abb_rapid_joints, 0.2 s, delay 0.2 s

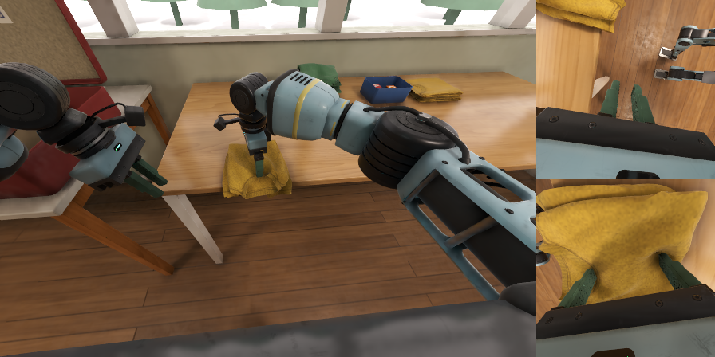R joints 119 1 -87 54 85 -90 -47, 622 -4 22, 0 0 -100, 99 17 0, 100. L joints 112 56 -67 115 101 -89 -31, 469 207 112, 0 -34 -94, -100 1 0, 20. Torso joints 318. Base. Head -5 50. Camera 218 -7 414, 64 -6 -77, -9 -100 0
T_ROB_R: MoveAbsJ [119.1,1.3,-86.7,54.0,85.0,-90.4,-47.1], vmax, fine, tool0;
T_ROB_R: g_MoveTo 100.5;
T_ROB_L: MoveAbsJ [112.3,55.9,-66.6,114.7,101.4,-88.6,-31.3], vmax, fine, tool0;
T_ROB_L: g_MoveTo 20.4;
Set_torso [318.2];
Set_base [0.0,0.0,0.0];
Set_head [-5.1,50.1];

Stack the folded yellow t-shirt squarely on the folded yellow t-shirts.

T_ROB_R: MoveAbsJ [121.8,3.0,-85.0,58.3,84.5,-92.1,-41.8], vmax, fine, tool0;
T_ROB_R: g_MoveTo 97.5;
